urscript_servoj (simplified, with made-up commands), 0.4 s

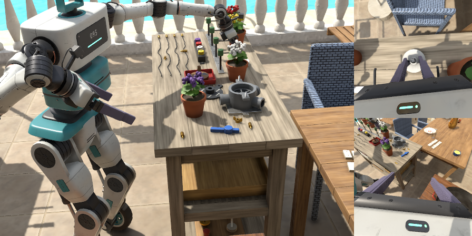R joints 50 80 -15 87 -60 94 -39, 457 -401 343, 39 64 -66, 81 -58 -9, 128. L joints 71 69 -78 46 -94 57 7, 524 717 49, 35 21 -91, 50 -86 0, 40. Torso joints 366. Base. Camera 1027 -1328 932, -34 79 -51, 93 36 -5
right: servoj([0.8714, 1.3938, -0.2643, 1.5164, -1.0407, 1.6320, -0.6729])
right: rq_move(0)
left: servoj([1.2344, 1.2123, -1.3593, 0.8026, -1.6365, 0.9997, 0.1249])
left: rq_move(176)
set_torso([0.366])
set_base([0.000, 0.000, 0.0000])

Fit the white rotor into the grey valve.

left: servoj([1.2261, 1.2114, -1.3597, 0.8015, -1.6336, 0.9919, 0.1258])
left: rq_move(255)
set_base([0.000, 0.000, -0.0001])
